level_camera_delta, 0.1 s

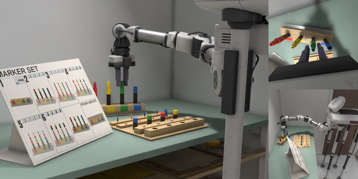R -51 296 1881, 0 100 -2, 76 1 65, 27. Base. Camera 429, 0 17 99, 100 -1 0

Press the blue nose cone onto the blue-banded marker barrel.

R500478500 B500500500
